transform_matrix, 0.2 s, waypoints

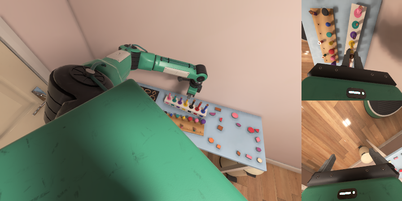R 409 -560 254, 0 0 -100, 0 100 0, 110. L 600 287 154, 0 1 -100, 89 46 0, 14. Base. Head 52 57. Camera 98 54 863, 33 43 -84, 79 -62 0
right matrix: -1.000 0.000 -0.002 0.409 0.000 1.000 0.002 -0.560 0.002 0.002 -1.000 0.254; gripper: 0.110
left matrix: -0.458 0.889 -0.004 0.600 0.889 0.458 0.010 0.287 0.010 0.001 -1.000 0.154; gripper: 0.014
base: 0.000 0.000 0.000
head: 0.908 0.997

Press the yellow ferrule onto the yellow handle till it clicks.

right matrix: -1.000 0.000 -0.001 0.409 0.000 1.000 0.001 -0.560 0.001 0.001 -1.000 0.254
left matrix: -0.463 0.886 0.000 0.601 0.886 0.463 0.011 0.288 0.010 0.005 -1.000 0.120; gripper: 0.000
head: 0.905 0.997
